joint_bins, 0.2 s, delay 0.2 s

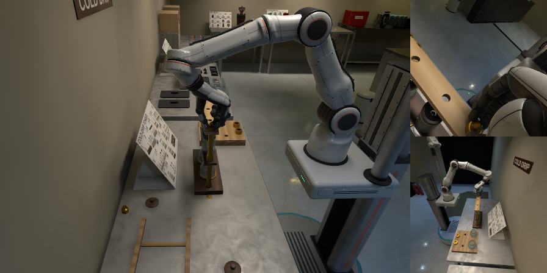R joints -2 26 85 -59 130 116, 533 -47 352, 1 -1 -100, -94 -35 -1, 15, tips 23 50 175, 33 86 177, 7 86 177, -14 61 80, -31 59 72. Torso joints 553. Base. Camera 622 829 840, -7 -85 -53, -100 6 3

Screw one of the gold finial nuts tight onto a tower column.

146 127 129 174 116 196 1 128 128 128 128 128 128 128 128 128 128 128 128 128 128 128 128 128 128 128
